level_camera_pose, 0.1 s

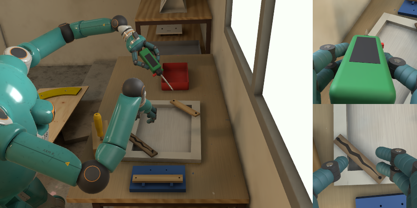R -86 692 1030, 5 84 54, 99 1 -10, 36, tips 0 -31 145, 12 22 147, -12 23 147. L -47 574 1272, 59 59 -56, -81 38 -45, 35, tips 0 27 144, 12 -26 146, -12 -26 146. Base. Camera 870, -3 52 85, 100 5 0
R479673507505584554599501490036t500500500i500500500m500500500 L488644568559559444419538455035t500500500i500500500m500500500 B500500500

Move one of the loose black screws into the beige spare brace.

R481678510503591541600501490026t500508500i500499500m500499500 L488643569560557444420538453020t500465484i500528489m500528490
